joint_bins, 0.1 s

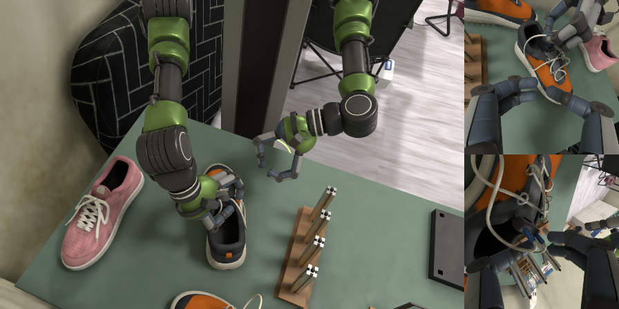R joints -17 14 74 19 -68 -139, 500 39 140, -39 60 -70, -82 12 56, 17, tips 0 -18 129, 12 16 130, -12 17 131. L joints 7 -20 102 68 -84 37, 415 89 154, 55 -45 -70, -41 -88 24, 12, tips 0 15 129, 12 -14 130, -12 -14 131. Torso joints 803. Base. Camera 810 71 790, -55 -8 -83, -22 98 4

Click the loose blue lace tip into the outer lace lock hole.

128 128 128 128 128 128 34 128 128 128 128 128 128 128 128 128 128 128 128 128 128 128 24 128 128 128 128 128 128 128 128 128 128 128 128 128
